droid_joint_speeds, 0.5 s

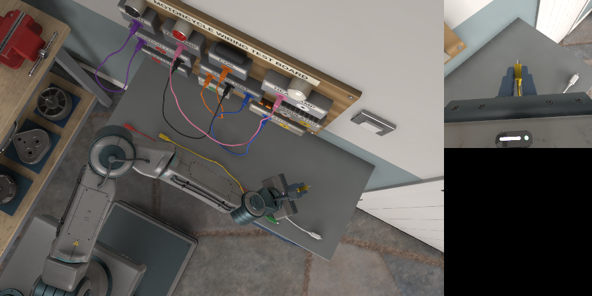R joints -9 68 -71 108 128 43 -83, 565 -424 120, 54 -53 -65, -69 -72 1, 11. Torso joints 615. Base. Camera 398 -256 1335, 14 7 -99, 45 -89 0

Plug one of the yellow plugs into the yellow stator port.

[-0.06, -0.03, 0.00, 0.07, 0.02, 0.52, -0.51, 1.00, 0.000, 0.000, 0.000, 0.000]
